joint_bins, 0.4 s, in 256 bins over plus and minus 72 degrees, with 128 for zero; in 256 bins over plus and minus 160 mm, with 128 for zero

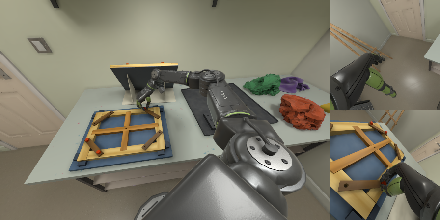R joints 85 46 -98 63 128 -61 -71, 565 -267 58, 1 0 -100, 26 96 1, 5, tips 16 36 124, 24 54 125, 5 58 124, -10 43 56, -22 42 51. L joints 35 114 10 113 99 -100 52, 296 450 421, 0 -1 -100, -82 -57 0, 96, tips 15 12 123, 21 -106 124, 4 -106 125, -13 -107 122, -28 -104 102. Torso joints 379. Base. Head -38 45. Camera 82 -49 550, 56 -44 -71, -62 -78 0

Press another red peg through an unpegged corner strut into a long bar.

129 129 128 129 127 127 130 9 127 111 134 130 135 131 128 137 132 128 128 128 128 128 128 129 128 128 128 128 128 128 255 128 128 128 128 128 128 128 128 128 128 128 128 128 128 128 128 128 128 128 128 128
